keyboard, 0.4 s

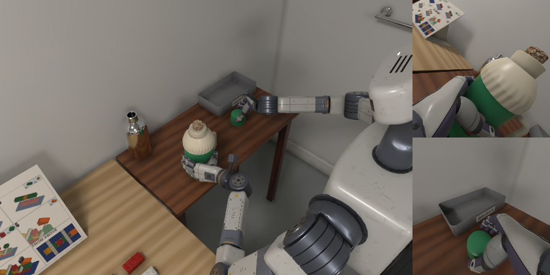R 118 959 1080, -57 82 12, 21 1 98, 76, tips 15 1 124, 21 92 126, 4 92 125, -13 93 121, -28 94 108. L -49 923 804, -19 25 95, 98 2 19, 96, tips 18 13 122, 23 -109 122, 6 -108 125, -11 -107 122, -28 -105 102. Base. Camera 1010, -2 72 70, 100 3 0

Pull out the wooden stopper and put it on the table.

R> a15 r73 s25 i2 q7 l4 L> x5
